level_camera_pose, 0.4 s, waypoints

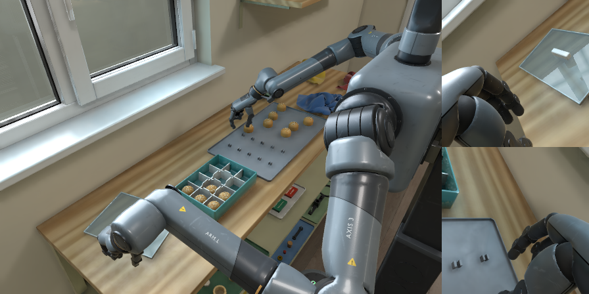R 72 705 1127, -2 100 0, -100 -2 -5, 26, tips 17 17 124, 26 75 125, 6 44 75, -13 40 66. L -222 633 446, 0 100 0, 77 0 -64, 29, tips 17 -24 123, 26 -70 125, 6 -70 124, -13 -40 67. Base. Camera 801, -1 59 81, 100 1 0
R518676532498600500400498495026t500500500i500500500m500500500r500500500 L445658362500600500577500436029t500500500i500500500m500500500r500500500 B500500500

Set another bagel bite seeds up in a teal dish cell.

R529680561500600501400500491026t500499500m500500499r500500499 Li500500499
